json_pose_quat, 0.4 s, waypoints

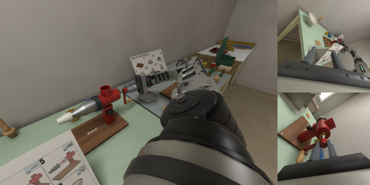R 379 -515 166, 55 83 -8, 25 -7 97, 24. L 464 394 253, 29 -90 -32, -56 -44 70, 51. Base. Head -63 34. Camera 80 -79 498, 38 -74 -56, -89 -45 0
{"right": {"position": [0.379, -0.515, 0.166], "rotation": [0.114, 0.299, 0.671, 0.668], "gripper": 0.024}, "left": {"position": [0.464, 0.394, 0.253], "rotation": [0.504, 0.796, -0.168, 0.291], "gripper": 0.051}, "base": [0.000, 0.000, 0.000], "head": [-1.100, 0.593]}

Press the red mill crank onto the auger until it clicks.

{"right": {"position": [0.385, -0.500, 0.165], "rotation": [0.116, 0.301, 0.666, 0.672], "gripper": 0.000}, "left": {"rotation": [0.504, 0.796, -0.168, 0.290]}}
